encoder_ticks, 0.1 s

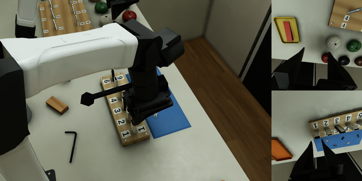R joints 21 6 102 64 92 22, 327 -184 100, 13 2 -99, 1 100 2, 30. L joints 2 25 77 78 91 0, 398 293 109, 0 2 -100, 4 100 2, 75. Camera 233 -508 619, 19 61 -77, 94 -33 -2
2290,2119,3208,2782,3089,2296,30,2068,2330,2925,2938,3084,2044,75

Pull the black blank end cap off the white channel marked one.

2290,2119,3208,2782,3089,2296,27,2068,2330,2925,2938,3084,2044,75
